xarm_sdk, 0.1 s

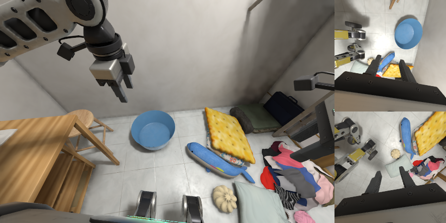R 262 -294 199, 1 0 -100, 85 -53 1, 50. L 388 159 232, 14 0 -99, 99 -1 14, 50. Base. Head 5 48. Camera 119 7 451, 67 6 -74, 9 -100 0
right.set_servo_cartesian([261.8, -293.7, 199.4, 179.6, 0.0, 58.1])
right.set_gripper_position(383)
left.set_servo_cartesian([388.2, 159.2, 231.7, 171.8, 0.0, 89.6])
left.set_gripper_position(390)
base.move(0.0, 0.0, 0.0)
head.move(5.0, 48.0)

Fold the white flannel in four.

right.set_servo_cartesian([261.5, -293.7, 199.5, 179.5, -0.1, 58.1])
left.set_servo_cartesian([388.0, 159.3, 231.9, 171.8, 0.0, 89.6])
base.move(2.0, 0.0, 0.6)
